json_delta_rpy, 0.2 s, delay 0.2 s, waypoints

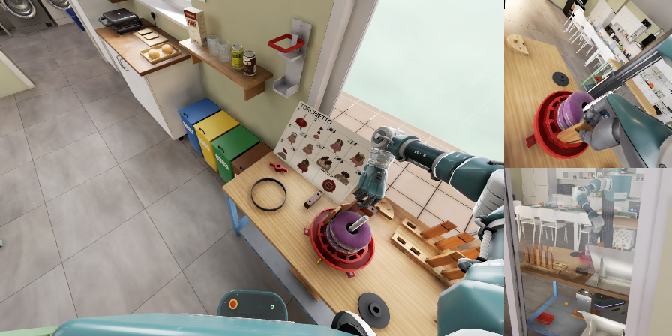R 442 -362 207, -8 11 -99, -97 23 10, 5, tips 16 35 125, 24 55 126, 7 54 126, -10 43 55, -22 42 51. Base. Camera 127 -1 821, 58 4 -81, 6 -100 0

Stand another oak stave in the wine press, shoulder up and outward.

{"arm": {"position": {"x": -11.4, "y": 14.1, "z": -6.0}, "rotation": {"roll": -3.5, "pitch": -3.9, "yaw": 0.3}, "grip": 0.00, "thumb": {"thumb_x": 0.5, "thumb_y": 10.3, "thumb_z": -2.9}, "index": {"index_x": -1.4, "index_y": -5.7, "index_z": -2.0}, "middle": {"middle_x": -0.6, "middle_y": -5.6, "middle_z": -2.6}, "ring": {"ring_x": -0.1, "ring_y": 0.3, "ring_z": -0.2}, "little": {"little_x": 0.4, "little_y": 0.0, "little_z": 0.0}}}
